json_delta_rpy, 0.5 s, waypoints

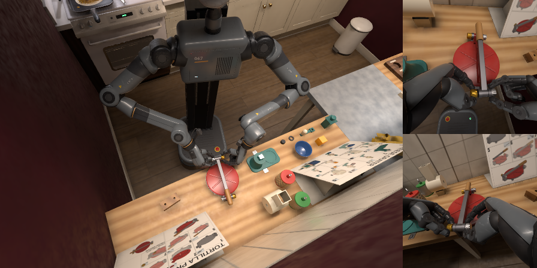R 458 -42 59, -4 75 -66, 98 -9 -17, 5, tips 16 32 124, 25 62 125, 6 44 67, -13 41 60. L 455 23 56, -31 -70 -65, -76 -23 61, 6, tips 15 -30 124, 25 -60 124, 6 -44 67, -13 -41 60. Base. Camera 805 -192 1070, -44 11 -89, 16 99 4

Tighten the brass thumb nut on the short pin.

{"right": {"position": {"x": 2.2, "y": -0.3, "z": -2.8}, "rotation": {"roll": -5.8, "pitch": 39.4, "yaw": -2.2}, "grip": 0.00, "thumb": {"thumb_x": 2.9, "thumb_y": 11.1, "thumb_z": -3.1}, "index": {"index_x": -1.1, "index_y": -8.2, "index_z": -2.3}, "middle": {"middle_x": 0.0, "middle_y": 0.5, "middle_z": -3.5}, "ring": {"ring_x": -0.1, "ring_y": 1.6, "ring_z": -3.0}}, "left": {"position": {"x": -0.4, "y": -0.8, "z": 2.1}, "rotation": {"roll": 2.9, "pitch": -36.8, "yaw": -1.6}, "grip": 0.00, "thumb": {"thumb_x": 0.8, "thumb_y": -8.6, "thumb_z": -2.2}, "index": {"index_x": -1.0, "index_y": 9.8, "index_z": -3.1}, "middle": {"middle_x": 0.0, "middle_y": -0.5, "middle_z": -3.0}, "ring": {"ring_x": 0.0, "ring_y": -1.4, "ring_z": -2.5}}}
